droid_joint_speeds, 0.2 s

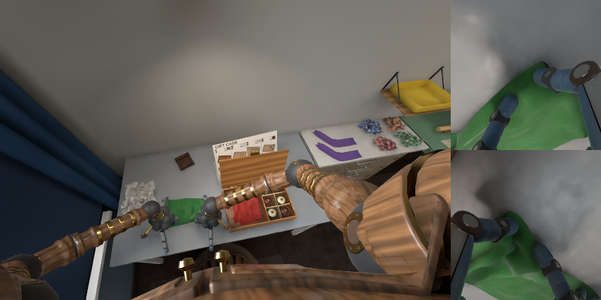R joints 30 43 -131 89 34 -54 3, 358 43 23, 0 15 -99, 1 99 15, 35, tips 0 -28 179, 146 0 158, 0 27 179, -146 0 158. L joints 74 49 -141 94 34 -58 -33, 393 276 20, 0 1 -100, 1 100 1, 36, tips 0 27 178, 146 0 158, 0 -28 179, -146 0 157. Torso joints 692. Base. Camera 105 -12 1125, 55 -11 -83, -19 -98 0

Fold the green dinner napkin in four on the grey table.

[0.03, 0.01, -0.03, 0.02, -0.01, 0.00, 0.01, 0.81, 0.000, 0.000, 0.000, 0.000, 0.000, 0.000, 0.000, 0.000, 0.000, 0.000, 0.000, 0.000, 0.01, 0.03, 0.00, -0.01, 0.03, 0.03, -0.03, 0.82, 0.000, 0.000, 0.000, 0.000, 0.000, 0.000, -0.005, 0.001, 0.002, 0.000, 0.000, 0.000, 0.000, 0.000, 0.000, 0.00]
